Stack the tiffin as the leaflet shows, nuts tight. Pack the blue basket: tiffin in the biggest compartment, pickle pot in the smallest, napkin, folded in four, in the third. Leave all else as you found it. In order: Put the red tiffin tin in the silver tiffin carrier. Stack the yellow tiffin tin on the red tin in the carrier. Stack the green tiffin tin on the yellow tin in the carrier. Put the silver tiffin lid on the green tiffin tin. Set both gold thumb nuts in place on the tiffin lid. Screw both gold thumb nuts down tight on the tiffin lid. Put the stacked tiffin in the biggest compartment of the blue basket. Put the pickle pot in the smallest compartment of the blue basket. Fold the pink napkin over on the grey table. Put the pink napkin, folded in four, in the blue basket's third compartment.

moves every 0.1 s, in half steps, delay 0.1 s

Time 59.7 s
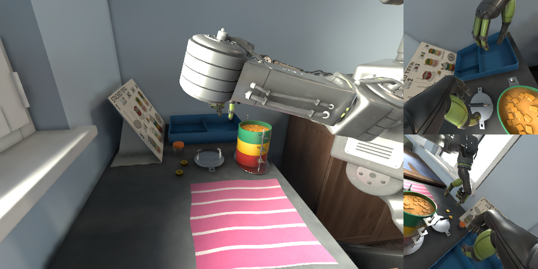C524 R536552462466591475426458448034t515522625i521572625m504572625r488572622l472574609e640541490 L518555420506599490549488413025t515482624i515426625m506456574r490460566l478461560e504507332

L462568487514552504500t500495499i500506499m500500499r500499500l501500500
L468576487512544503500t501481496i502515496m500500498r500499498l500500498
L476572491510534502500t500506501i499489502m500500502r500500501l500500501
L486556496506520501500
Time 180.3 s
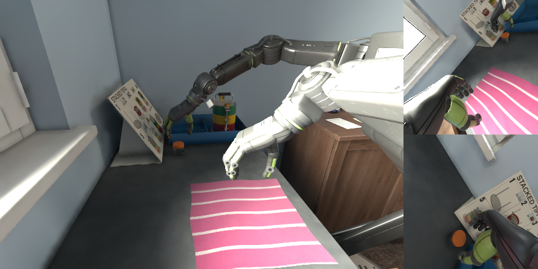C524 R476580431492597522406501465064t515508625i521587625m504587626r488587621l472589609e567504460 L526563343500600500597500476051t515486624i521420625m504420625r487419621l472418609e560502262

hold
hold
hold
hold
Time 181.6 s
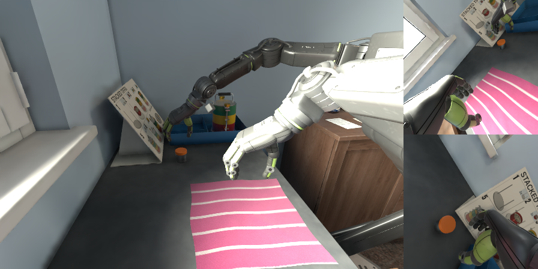C524 R476582432492597523406501465064t515508625i521587625m504587626r488587621l472589609e567506460 L526563343500600500597500476051t515486624i521420625m504420625r487419621l472418609e560502262

R507490481
R511486463
R515488450
R515494450502500501500
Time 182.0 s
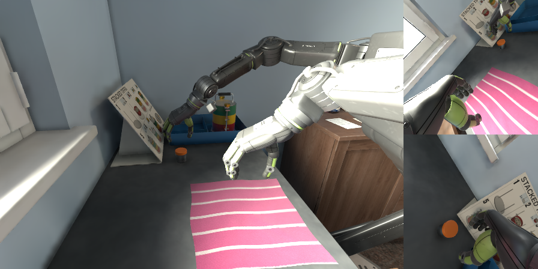C524 R477581427492597523406500465064t515508625i521587625m504587626r488587621l472589609e566504458 L526563343500600500597500476051t515486624i521420625m504420625r487419621l472418609e560502262

R512496455
R511498468
R508498484499500502500
hold
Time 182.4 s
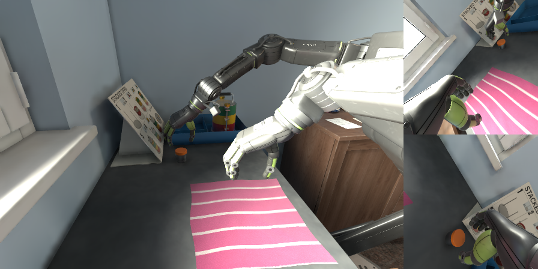C524 R479581418492597523406500465064t515508625i521587625m504587626r488587621l472589609e565502455 L526563343500600500597500476051t515486624i521420625m504420625r487419621l472418609e560502262

hold
hold
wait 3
R503514499t500511500i500487501m500488500r500488500l500488500
R501530498
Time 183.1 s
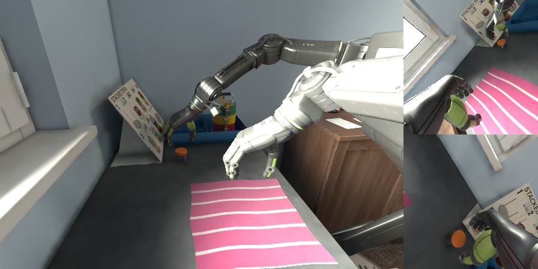C524 R479580418491597523406500465064t515508625i521587625m504587626r488587621l472589609e565502455 L526563343500600500597500476051t515486624i521420625m504420625r487419621l472418609e560502262

R501540498t500510500i500488500m500487500r500488500l500490500
R503540499498500499500t500509500i500493500m500494500r500495500l500496500
R504536500t500502500m500495500r499496500l500495500
R502526501500500500500t500503500i500499500r499497500
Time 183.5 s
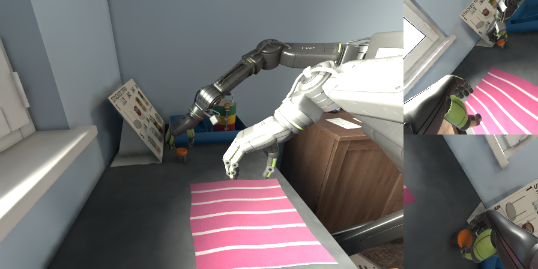C524 R479589418492597523406500465038t515520625i521572626m504572626r488574621l472576610e564508453 L526563343500600500597500476051t515486624i521420625m504420625r487419621l472418609e560502262

R504520502t501507498i500495498m500498499r500493500l500493500
Rt501511498i500495499
Rt501511498m501495498
Rt501512498
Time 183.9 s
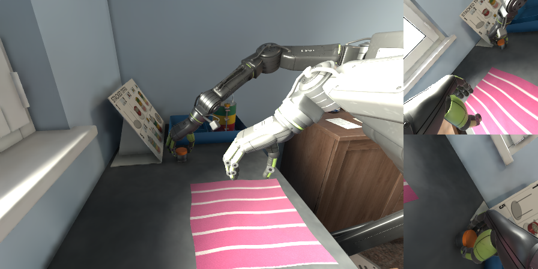C524 R479592417492597523406500465039t515518624i521571625m504573626r488567621l472569609e563510453 L526563343500600500597500476051t515486624i521420625m504420625r487419621l472418609e560502262

Rt501513498i500495499
Rt501514498i500494499m500494499r500499500
Rt501515498i499493499
Rt501516497i499493498
Rt501517496i499492498m500493498
Rt501518496r500498500
Rt501519496i500491498m501492498
Rt501520496
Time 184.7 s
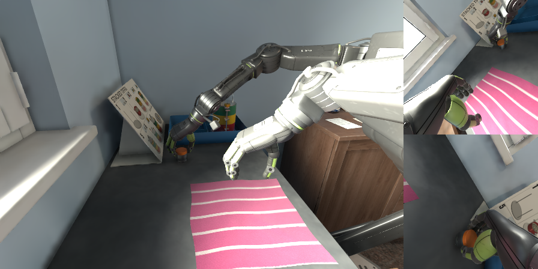C524 R479592417492597523406500465038t515519624i521571625m503573626r488566622l472568609e563510453 L526563343500600500597500476051t515486624i521420625m504420625r487419621l472418609e560502262

R503496504t501521495i500490498r500497499
R503474504
R503444508500502500500
R504414529500508500500r500499500e515446525
R510402553500512500500e524438538
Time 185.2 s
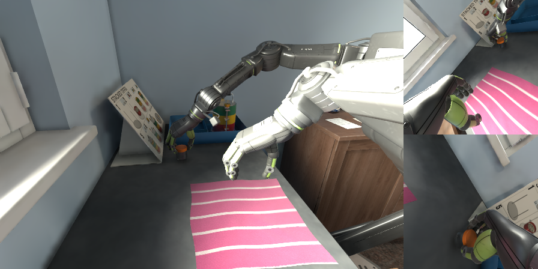C524 R479587418492597523406500466038t516520624i522571625m504574626r487564621l472568609e564507454 L526563343500600500597500476051t515486624i521420625m504420625r487419621l472418609e560502262

R515410580500518500500e531446548
R518432599500522500500e533462551
R518468612500526500500e533484551
R517496614500526500500e532506550
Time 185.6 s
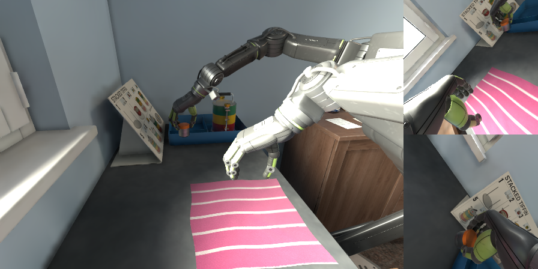C524 R481569434495597524403500478038t516520624i522571625m504574626r487564621l472568609e571495464 L527563343500600501597500476051t515486624i521420625m504420625r487419621l472418609e560502262

R516516602500522500500e525528545
R513524581500518500500e517526530
R510524558500514500500
R506514538500510500500
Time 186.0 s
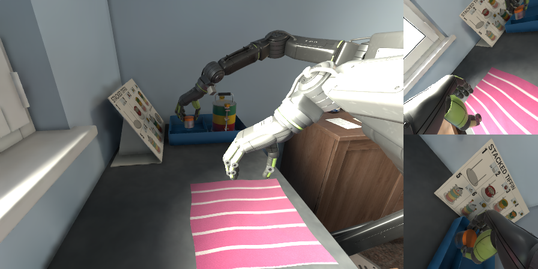C524 R485571455499597524400500494038t516520624i522571625m504574626r487564621l472568609e577499474 L526563344500600500597500476051t515486624i521420625m504420625r487419621l472418609e560502262

R505506518
hold
R503498499502500501500
hold
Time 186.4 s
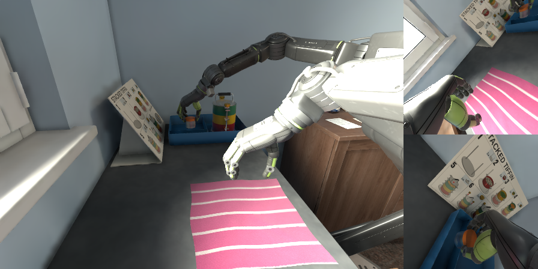C524 R485574461500597524400500499038t516520624i522571625m504574626r487564621l472568609e578500475 L526563343500600500597500476051t515486624i521420625m504420625r487419621l472418609e560502262

hold
hold
hold
R495514502
R488532501500498500500
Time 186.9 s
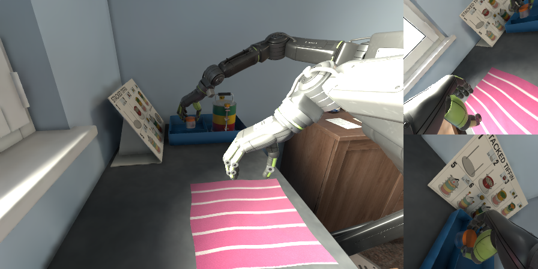C524 R485574461500597524400500499038t516520624i522571625m504574626r487564621l472568609e578500475 L526563343500600500597500476051t515486624i521420625m504420625r487419621l472418609e560502262

R490546502m500491497r501499500
R496548500
R500544500
R503534499
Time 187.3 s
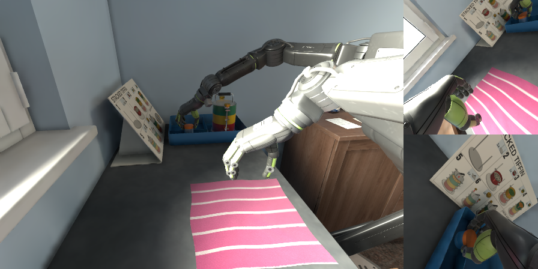C524 R483584461500597524400500498038t516520624i522571625m504574626r488564622l472568609e575506473 L526563343500600500597500476051t515486624i521420625m504420625r487419621l472418609e560502262

R503524499
R503518499
R501514498
R502510501
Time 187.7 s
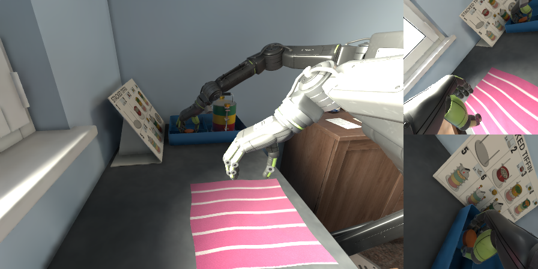C524 R483590461500597524400500498038t516520624i522571625m504574626r488564622l472568609e574510472 L526563343500600500597500476051t515486624i521420625m504420625r487419621l472418609e560502262

R502506501
hold
hold
R502498501500500500500
hold
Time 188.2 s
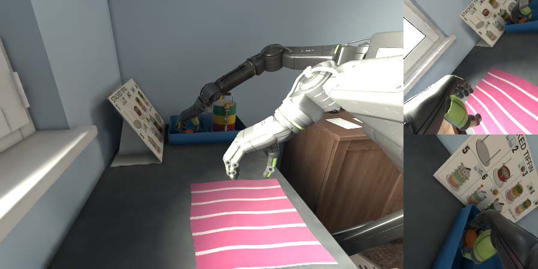C524 R483591461499597525400500498038t516519624i522571625m504573626r488564621l472568609e574511471 L526563343500600500597500476051t515486624i521420625m504420625r487419621l472418609e560502262

hold
Rt500520496i499489498
R503496499
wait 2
R502498501
Ri499490498
R502500501t500509499i499495499m500496499
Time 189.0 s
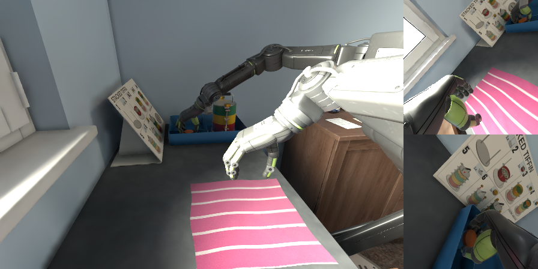C524 R483591461499597525400500498038t516519624i521571626m504573626r488564622l472568609e574511472 L526563343500600500597500476051t515486624i521420625m504420625r487419621l472418609e560502262

R504502502t500499500i500501500m500501500r500501500
R504504500t500498500i500502500m500503500r500503500l500503500
R504504502498500499500t500496500i500504500m500504500r500505500l500505500
Rt500490500i500513500m500511500r500518500l500518500
Rt499490500i500513500m500509500r500518500l501515500
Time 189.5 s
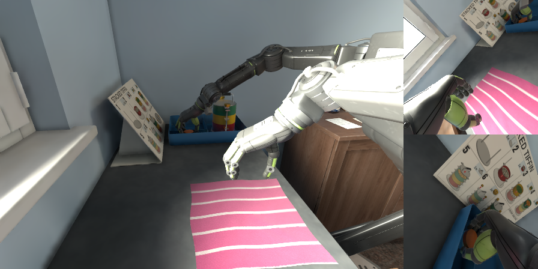C524 R483591461499597524400500498043t516517624i521573626m504576626r488567622l472570610e574511472 L526563343500600500597500476051t515486624i521420625m504420625r487419621l472418609e560502262

R503496499t499495500i500508500r500514500
Rl500504499
hold
hold
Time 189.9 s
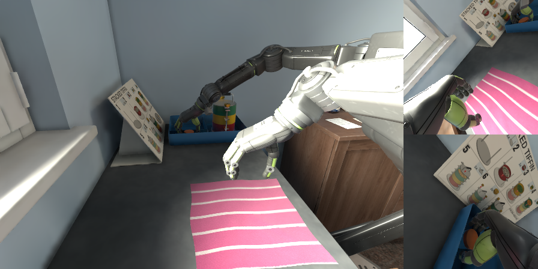C524 R483592461500597524400500498062t515508625i521585626m504585626r488585622l472586609e574511472 L526563343500600500597500476051t515486624i521420625m504420625r487419621l472418609e560502262

hold
Rm500499500
hold
R503496499
R503484499
R502466501
R502448501
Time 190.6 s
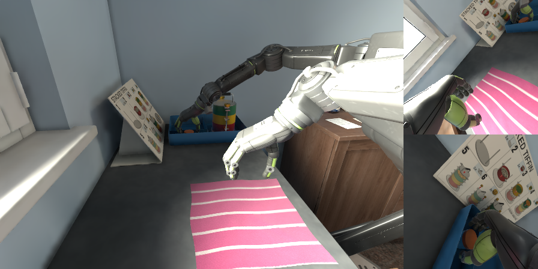C524 R483589461499597524400500498061t515509625i521585626m504584626r488585622l472587609e574511472 L526563343500600500597500476051t515486624i521420625m504420625r487419621l472418609e560502262

R503436499
R503434499
R503444499e505468503
R502464501
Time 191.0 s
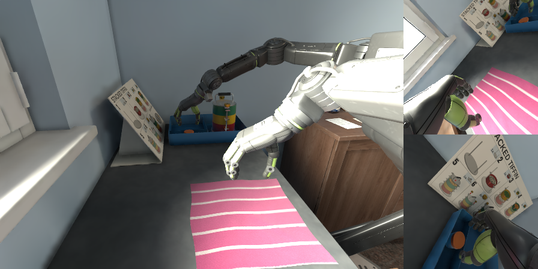C524 R483577461499597524400500498061t515509625i521585626m504584626r488586622l472587609e576505474 L526563343500600500597500476051t515486624i521420625m504420625r487419621l472418609e560502262

R501482498
hold
hold
hold
Lt500501500i500498500m500501500
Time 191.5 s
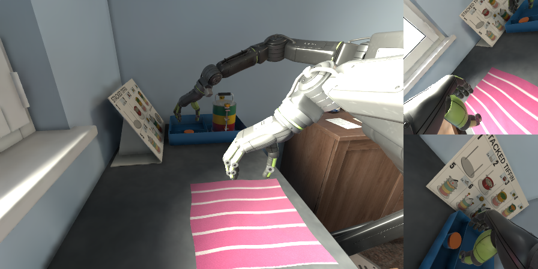C524 R483574461500597524400500498061t515509625i521585626m504584626r488586622l472587609e577502474 L526563343500600500597500476051t515486624i521420625m504420625r487419621l472418609e560502262

Lt500507501i499491501m500512495r500508498l501502500
Lt500516501i497482501m501526480r501529486l503518497
Lt500522499i495482499m502531462r502538466l506539481
R502498501 Lt500518498i495485497m502523461r503530453l505540460
Lm501510472l504522456
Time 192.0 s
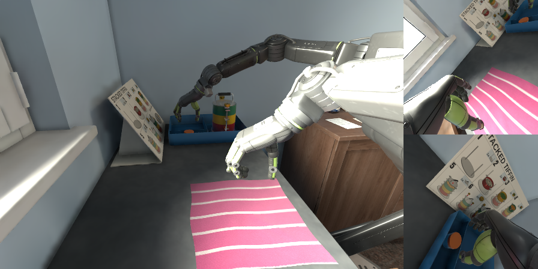C524 R483574461500597524400500498061t515509625i521585626m504584626r488586622l472587609e577502474 L526563343500600500597500476062t515502625i518403626m505447603r488448605l475440605e560502262

Lr501502483
Li500499500m500500494
Lt500501500r500499495l500499497
Ri500501500m500499499r500499500
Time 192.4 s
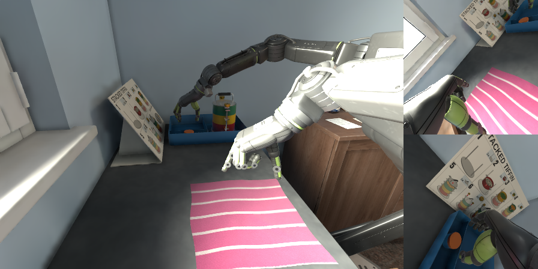C524 R483574461500597524400500498061t515509625i521585626m504584626r488586622l472587609e577502474 L526563343500600500597500476071t515512623i515395624m506457575r490461570l478462561e560502262

Rt500495500i498507500m501485494r500492499l501497501 Lr500500498
Rt500487500i496514499m501467477r500469486l503481499 Lr500500499
Rt500482499i495517498m502464460r501459466l507457484
Rt500484498i496513498m502477458r503467454l506456460
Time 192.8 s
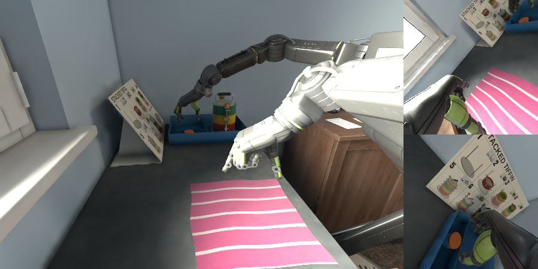C524 R483574461500597524400500498061t515503625i519593626m504566617r487572619l473581610e577502474 L526563343500600500597500476071t515512623i515396624m506456574r490460567l478461560e560502262

Rr501485464l503474456
Rm500499490l501495468
Rm500500497r500500494l500502488
Rt500502501i500499501r501501495l500501496 Lt500499500i500501500
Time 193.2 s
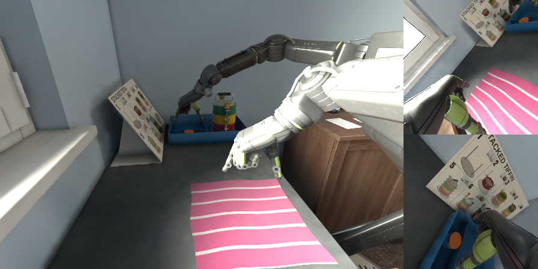C524 R483574461500597524400500498072t515488623i515606624m506544576r489539571l479538564e577502474 L526563343500600500597500476071t515512623i515396624m506456574r490460566l478461560e560502262

R512498488t500517502i500489502 L502510501t500489501i500512501
R529498472498502499500i500488501 L502528505t500487501i500512501
R548498450494504499500t501512500i500489500r500500499 L503550508500498500500t500485501i500510500
R565498431491504500500 L504566511498496499500t500487500i500510499
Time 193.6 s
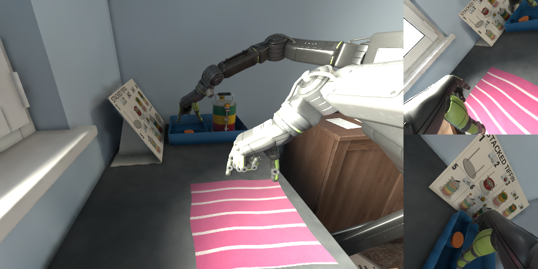C524 R486574458500597523400500498056t515499625i515595627m506544575r490540567l479539560e578501475 L526566344500600500597500476056t515503624i515407626m506456574r490460566l478461560e559503262

R576498418489504499500t500500498i500491499 L506570511500496500500t500487500i500511500
R581498412489504499500t500502498i500488500e513486510 L504564511500496500500t500498500i500501500e480532524
R581498412489506499500t500510500i500494500e505486503 L503550508t501489500i501509500m500500499r500500499l501500499e484522521
R580498414489506499500t500510500i500495500e499494497 L501534507499498502500t500497500i500504500m500501500r499500500l501500500
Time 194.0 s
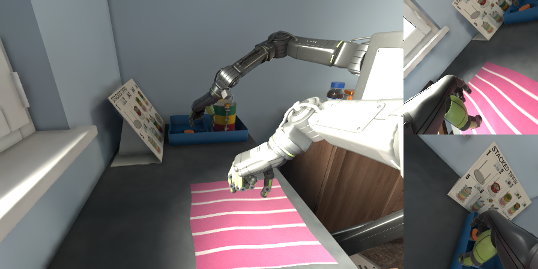C524 R501574441500599516400500501044t515505624i515583625m506544575r490540566l479539560e582498479 L527580346500600500598499479037t515489624i515417626m506456574r490460566l478461560e555511267

R581504412489506499500t500504500i500494500m500500499r500500499l500500499e494504495 L503520504m500500501
R580512414489506499500t500502500i500498500r499500500e486506487 Lt500493499i500509499m500500499l500500499
R577524415489504499500t500503500i500495500 Lt499500500i500499500m500499500l500499500
R575534420489504499500t500512498i501489498m500500497r500500498l501501498 Lt500501500i500498500l500500501
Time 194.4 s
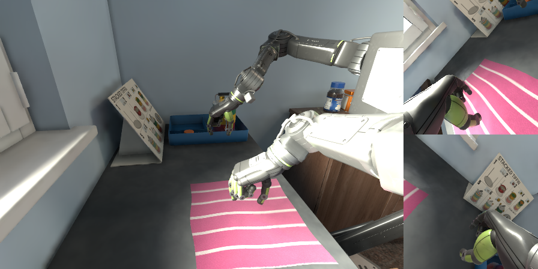C524 R517575422500600509400500506033t515513625i515577625m506544574r490540566l478539559e581498478 L527586347500600499598500479029t515484624i515423625m506456574r490460566l479461560e554513269

R565538431491504500500t500501500i500502500m500500501r501500500l501500500 Lm500500501r501500500l500500501
R554538441494504499500
R541530455494502499500r500500501e477524474
R530520470496502500500l500500501
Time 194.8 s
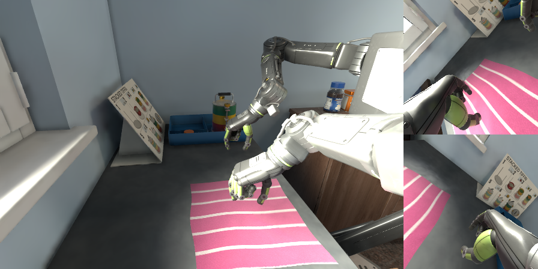C524 R531583407500600502400500509028t515517624i516576625m506544574r491540566l479539559e575505473 L527586347500600499598500479031t515485624i515422625m506456574r490460566l478461560e554513269

R519512483
hold
L502498501
hold
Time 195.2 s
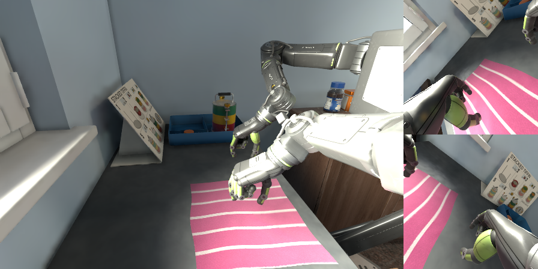C524 R535586402500600501400500510031t515515625i515579625m506544575r490540566l479539560e572508469 L527586347500600499598500479031t515485624i515422625m506456574r490460566l478461560e553513269

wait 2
B500500502
B501500512
B503501529
B504501546
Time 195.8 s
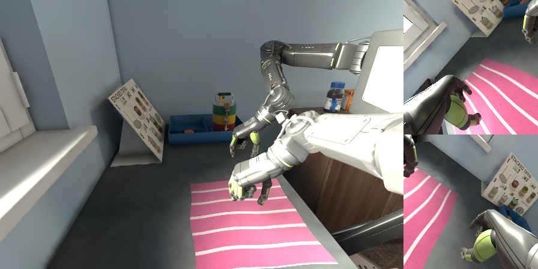C524 R535586401500600500400500508031t515515625i515579625m506544575r490540566l479539560e571507469 L527586346500600499598500481031t515485624i515422625m506456574r490460566l479461560e555513268

B504501556
B505502558
B505502552
B503501539
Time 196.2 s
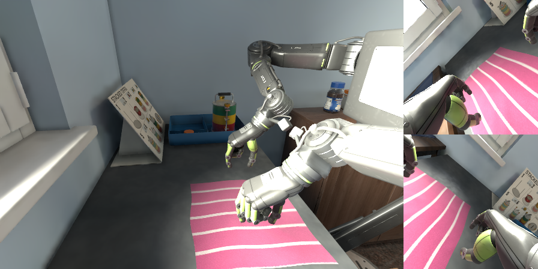C524 R529586384500600500400500493031t515515625i515579625m506544575r490540566l479539560e555507457 L530586329500600499600500496031t515485624i515422625m506456574r491460566l479461560e569513256

B501500520
L503496504500500500500
hold
hold
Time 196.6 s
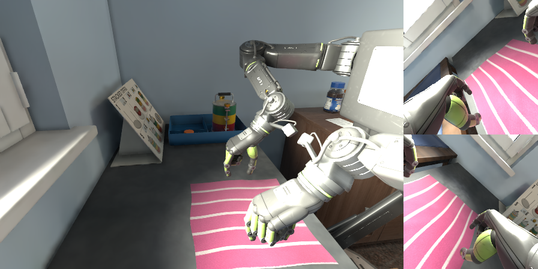C524 R527586376500600501401500486031t515515625i515579625m506544575r490540566l479539560e547507451 L532586321500600500600500503031t515485624i515422625m506456574r491460566l479461560e577513251

hold
hold
hold
hold
